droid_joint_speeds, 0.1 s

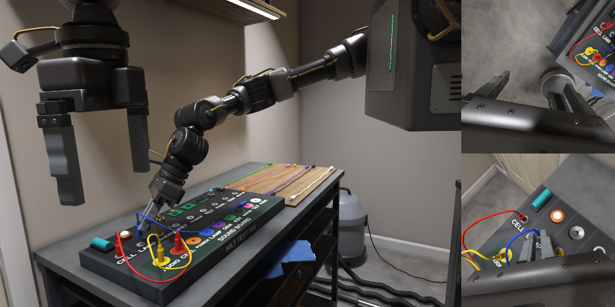R joints 73 -5 -94 60 -45 -27 106, 644 116 84, 46 34 -82, 58 -81 0, 11. L joints -48 134 40 108 -65 21 144, 490 401 284, 0 0 -100, 0 -100 0, 110. Torso joints 755. Base. Camera 276 676 364, 26 -95 -19, -97 -25 -5

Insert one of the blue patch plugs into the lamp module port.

[-0.07, 0.04, -0.03, 0.02, 0.08, -0.02, -0.05, 1.00, 0.00, 0.00, 0.00, 0.00, 0.00, 0.00, 0.00, 0.00, 0.001, 0.000, 0.000, 0.00]
